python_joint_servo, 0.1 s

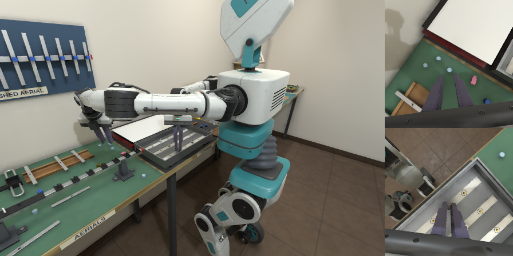R joints 84 -15 -90 82 -89 80 -33, 289 200 841, -14 16 -98, 77 63 -1, 10. L joints 106 64 -116 74 -64 64 -47, 558 416 871, 24 -29 -93, -77 -64 -1, 26. Torso joints 300. Base. Camera -232 754 1306, 56 -71 -42, -78 -63 3
right.servo_j([1.465, -0.265, -1.577, 1.430, -1.557, 1.404, -0.571])
right.gripper.move(0.010)
left.servo_j([1.845, 1.116, -2.028, 1.297, -1.116, 1.126, -0.829])
left.gripper.move(0.026)
torso.move(0.300)
base.move(0.000, 0.000, 0.000)

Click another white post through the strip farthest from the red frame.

right.servo_j([1.448, -0.266, -1.595, 1.423, -1.570, 1.388, -0.576])
right.gripper.move(0.000)
left.servo_j([1.842, 1.114, -2.028, 1.291, -1.113, 1.126, -0.833])
